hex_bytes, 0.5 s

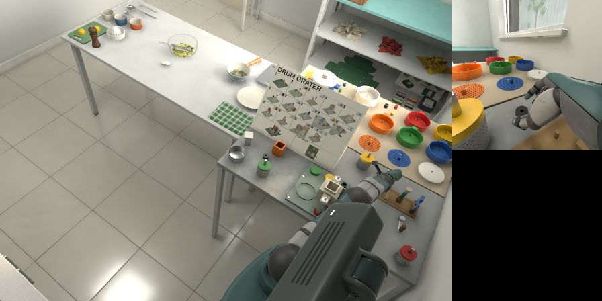R 859 1259 927, 7 75 65, 98 -16 8, 28, tips 15 17 125, 15 76 125, 7 44 75. Base. Camera 2150, 6 78 63, 100 -7 0

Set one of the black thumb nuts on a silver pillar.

77A7E28B3800800800D118038787F380279F7F98008007E5800800800
